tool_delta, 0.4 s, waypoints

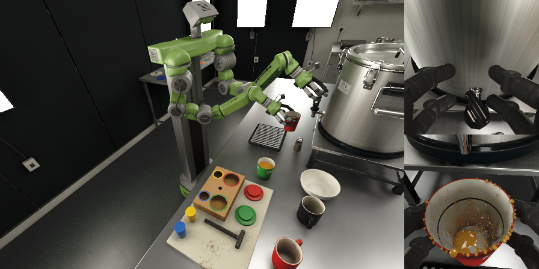R 453 584 860, 79 50 -36, -41 0 -91, 69, tips 18 -45 146, 18 40 146, -18 39 146, -18 -41 147. L 555 433 832, 70 58 -42, -51 0 -86, 33, tips 18 25 146, 18 -25 147, -18 -25 147, -18 25 147. Base. Camera 751, -5 60 79, 100 8 0

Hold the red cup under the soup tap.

R500500500500500500485t500508500i500486498m500487498r500515498 L500500500500500500501t500500500i500500499m500500499r500499499 B500500500
